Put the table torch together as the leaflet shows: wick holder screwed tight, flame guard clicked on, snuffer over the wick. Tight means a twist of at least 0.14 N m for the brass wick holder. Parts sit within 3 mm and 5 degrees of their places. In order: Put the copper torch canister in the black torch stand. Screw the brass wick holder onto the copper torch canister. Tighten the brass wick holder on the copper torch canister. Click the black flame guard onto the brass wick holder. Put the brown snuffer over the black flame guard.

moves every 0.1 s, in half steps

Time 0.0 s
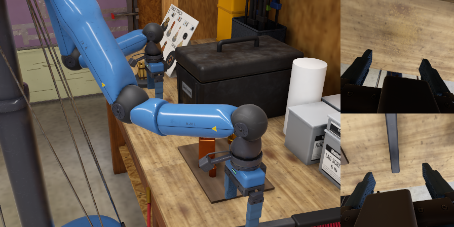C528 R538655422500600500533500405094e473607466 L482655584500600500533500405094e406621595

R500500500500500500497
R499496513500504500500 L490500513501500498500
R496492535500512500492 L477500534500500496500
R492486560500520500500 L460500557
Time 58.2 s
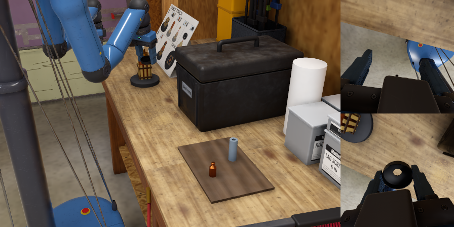C528 R472637630509598516585501447054e434617558 L408655699501600502537501407094e379622627

R471476600497478501500
R479482601491480505500
R487488600486484506500
R492490598479486507500
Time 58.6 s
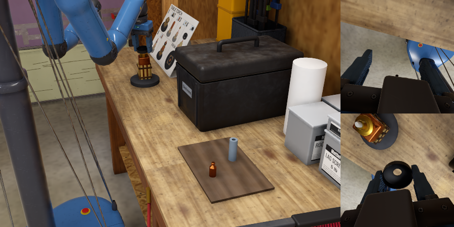C528 R467634652504599510592500461054e438607578 L408655699501600502537501407094e379622627

R494492595481486506500
R494494595489488504500
R494498581496490503500
R496498563500492500500
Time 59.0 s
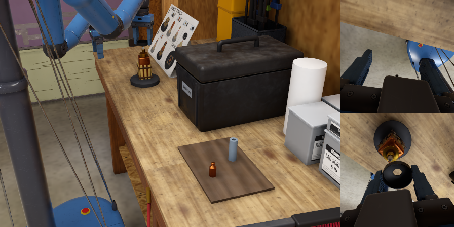C528 R465633670500600499595500468054e442590598 L408655699501600502537501407094e379622627

R498498537
R500498513
R502500501502500501500
hold
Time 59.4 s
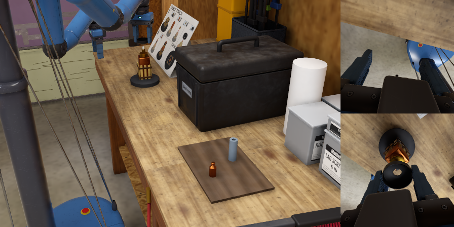C528 R465633677500600500596500471054e442586601 L408655699501600502537501407094e379622627

hold
R498510499
R498524499
R498530499
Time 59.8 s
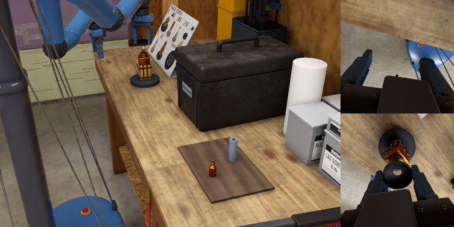C528 R465635677500600500596500471054e442586601 L408655699501600502537501407094e379622627

R501526498
R501520498
R500516500
R500516500
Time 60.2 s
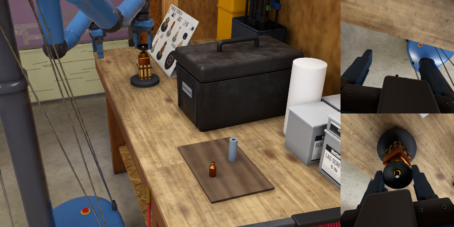C528 R465641677500600500596500471054e442587600 L408655699501600502537501407094e379622627

R500516500
R500510500
hold
hold
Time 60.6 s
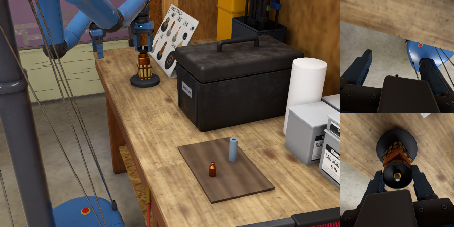C528 R465643677500600500596500471054e442587600 L408655699501600502537501407094e379622627

R500510500
R500518500
R498526499
R499532497
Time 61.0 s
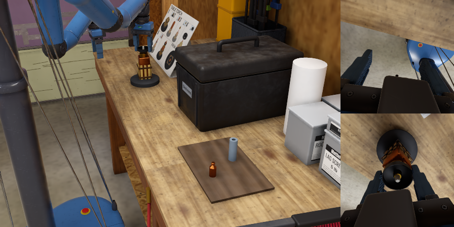C528 R465644677500600501596500471054e442587600 L407654698501600502537501407094e379621627

R501532498
R501522498497500501490
R501512498497500501490
R501502498497500501490
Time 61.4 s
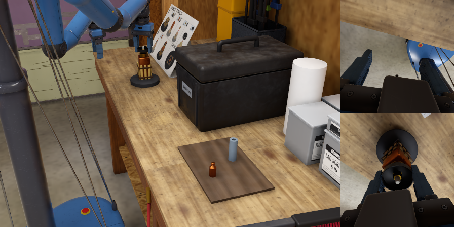C528 R465644677500600501596500471054e442587600 L407655698501600502537501407094e379622627

R501490498
R498482499
R498484499
hold
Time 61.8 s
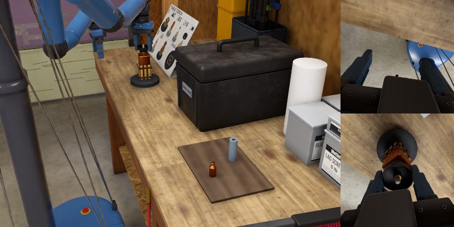C528 R465642677500600500596500471053e442587601 L408655699501600502537501407094e379622628

R499496497
hold
hold
hold
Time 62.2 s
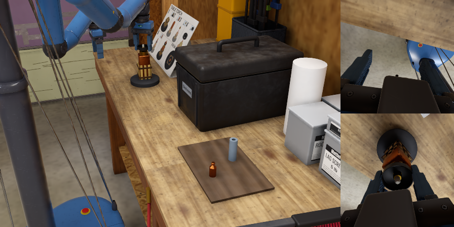C528 R465642677500600500596500471053e442587600 L408655699501600502537501407094e379622627

R501504498
R501508498
R499508497
R498508499500500500523
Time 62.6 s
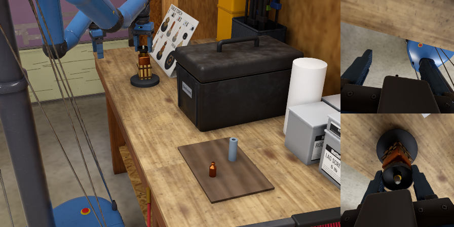C528 R465644677500600500596500471053e442587600 L408655699501600502537501407094e379622627

hold
hold
hold
R500500500
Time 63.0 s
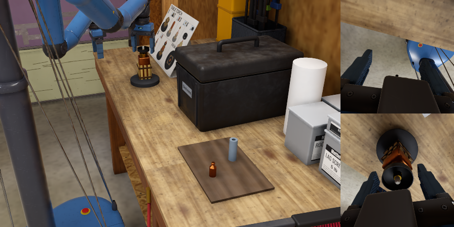C528 R465644677500600500596500471076e442587600 L408655699501600502537501407094e379622627

hold
R501496498
R501474498
R501448498
R501420494500506500497
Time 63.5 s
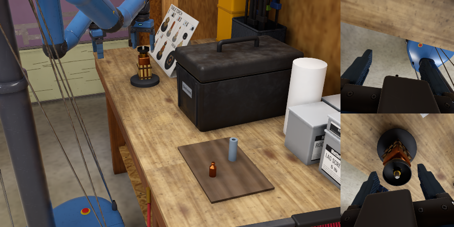C528 R465639677500600500596500471076e442587600 L408655699501600502537501407094e379622627

R502408487501514498496
R502422477508516497500
R503446462515514496500
R503470448523512494500
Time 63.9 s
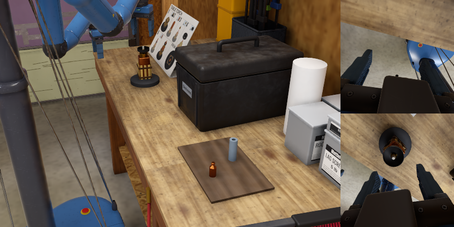C528 R465623673502600505593500462072e442592596 L408655699501600502537501407094e379622627

R502486436529514492500
R507506421523516494500
R514524409515516496496
R517538406505518498500
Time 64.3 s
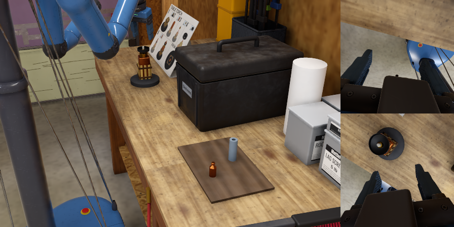C528 R467621658508597523588504453068e438607578 L408655699501600502537501407094e379622627

R520546405499518502500
R522546404498518504500
R523540402496520503500
R525532403497522501500
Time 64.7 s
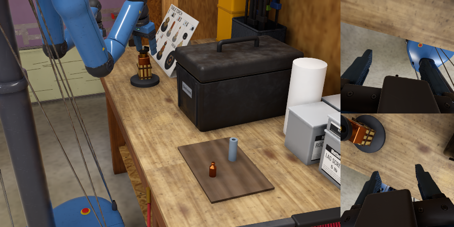C528 R472630637510597523580505441068e435616560 L408655699501600502537501407094e379622627

R528528402499524502496
R530522401499524502500
R533518400497526501494
R533518400497526501500
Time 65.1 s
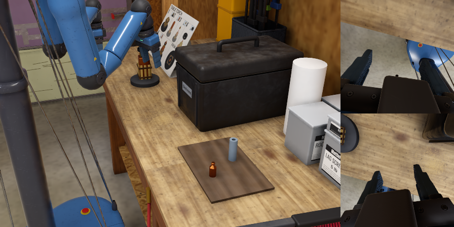C528 R479636612513597520566506425062e431620545 L408655699501600502537501407094e379622627

R533518400496526500500
R533518400495526502500
R533518400495526502497
R536518400495526502500
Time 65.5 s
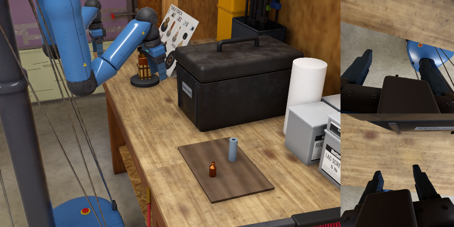C528 R486640590515598514550505414059e425622535 L408655699501600502537501407094e379622627

R536518400494526504500
R535518401494526504500
R535518401494526504496
R536518400494526504500
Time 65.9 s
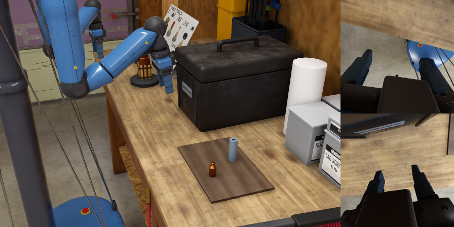C528 R494644568514599508532503405055e421622532 L408655699501600502537501407094e379622627

R538518400494526504500
R538516400495526506500
R538516400495526506497
R539518403496524505500
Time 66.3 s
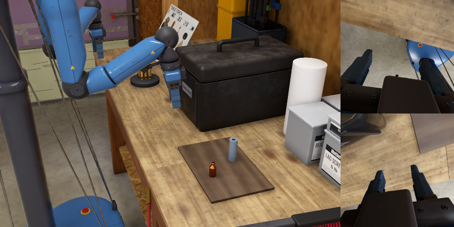C528 R502648546511599503513502401052e423622532 L408655699501600502537501407094e379622627

R540516404497524505500
R543516403496524507500
R545516404496524507497
R546516407498524508500
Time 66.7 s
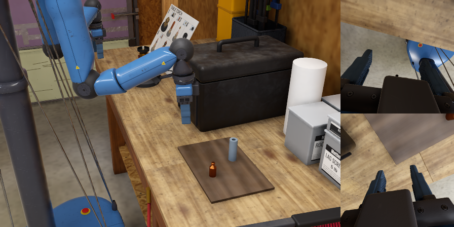C528 R511652525506600500494501400049e433621531 L408655699501600502537501407094e379622627

R546516407499524511500
R546520407501524507500
R545526408499524502496
R544532410497522501500
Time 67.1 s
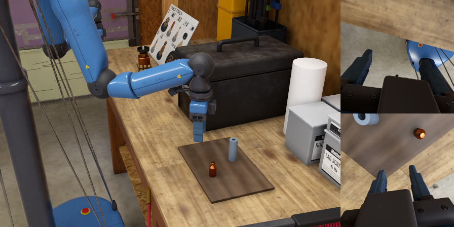C528 R520657504500600501476501403045e446618525 L408655699501600502537501407094e379622627

R544536415497520501500
R537532433498516499500
R526524455499512497500
R514512476
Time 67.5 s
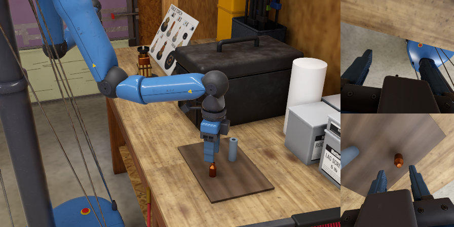C528 R528664490500600500464500407045e454614519 L408655699501600502537501407094e379622627

hold
R500498500500500500500
hold
R500502500
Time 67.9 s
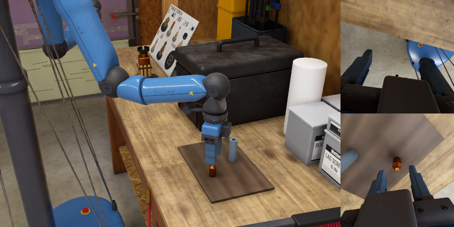C528 R529664489500600500463500407045e455614518 L408655699501600502537501407094e379622627

R502520501
R502538501
R500544500
R499540502
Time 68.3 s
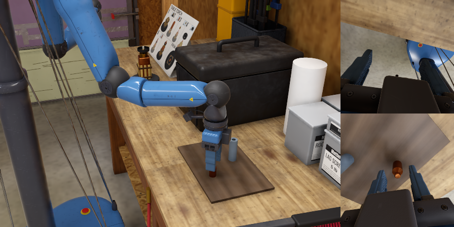C528 R529671489500600500463500407045e455614518 L408655699501600502537501407094e379622627

R499522502
hold
R500500500
R500500500500500500460
R500500500500500500460
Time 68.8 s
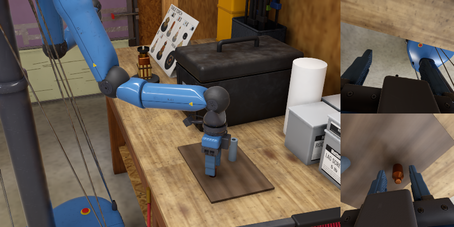C528 R529674489500600500463500407045e455614518 L408655699501600502537501407094e379622627

R500498500500500500460
hold
R500500500500500500460
R500500500500500500473
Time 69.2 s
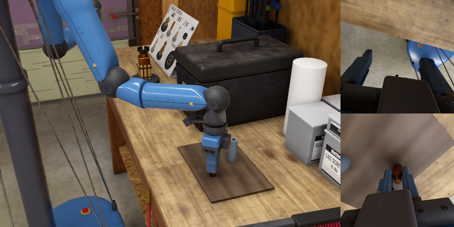C528 R529674489500600500463500407021e455614519 L408655699501600502537501407094e379622627

hold
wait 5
R500476500500496500500
R496448505500492500500
R488428521500484500500
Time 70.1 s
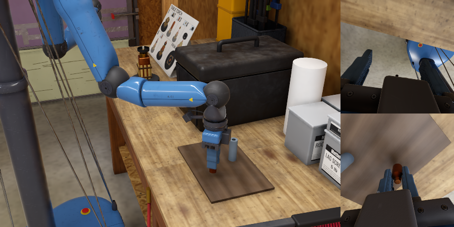C528 R529670489500600500465500406021e454614519 L408655699501600502537501407094e379622627

R480420541500478500500
R472432562499476502500
R462450577499476502500
R458468586500478496500
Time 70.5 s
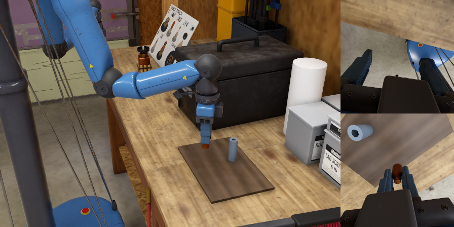C528 R522654502501600499483499401021e448617524 L408655699501600502537501407094e379622627

R455478587500480491500
R454484589500480491500
R455486592500480491500
R456486594500478491500
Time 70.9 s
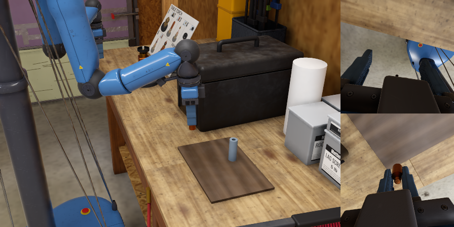C528 R513650521508600499498499400021e434621531 L408655699501600502537501407094e379622627

R460488596501476494500
R464490596502476496500
R466492597504476497500
R463492598504474497500
